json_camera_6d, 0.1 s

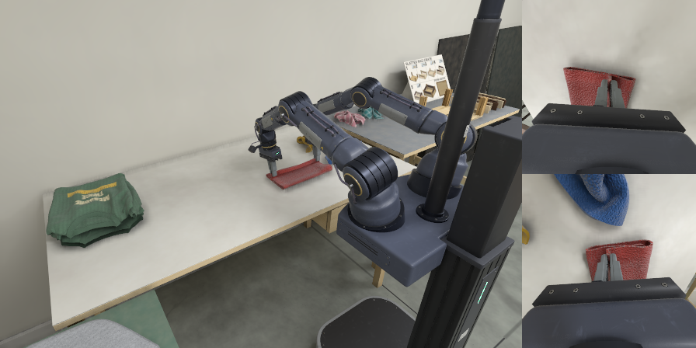R 267 -76 1573, 8 94 34, 52 25 -81, 4. L 56 -4 1461, 17 90 39, -53 -25 81, 5. Base. Camera 1589, -3 -86 -50
{"right": {"position": [0.267, -0.076, 1.573], "rotation": [0.848, -0.240, 0.473, 0.525, 0.251, -0.813], "gripper": 0.004}, "left": {"position": [0.056, -0.004, 1.461], "rotation": [-0.833, 0.344, -0.433, -0.526, -0.255, 0.811], "gripper": 0.005}, "base": [0.000, 0.000, 0.000]}

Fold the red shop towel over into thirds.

{"right": {"position": [0.265, -0.078, 1.576], "rotation": [0.848, -0.240, 0.472, 0.524, 0.248, -0.815], "gripper": 0.022}, "left": {"position": [0.053, -0.005, 1.464], "rotation": [-0.833, 0.343, -0.433, -0.526, -0.254, 0.811], "gripper": 0.022}, "base": [0.000, 0.000, 0.000]}
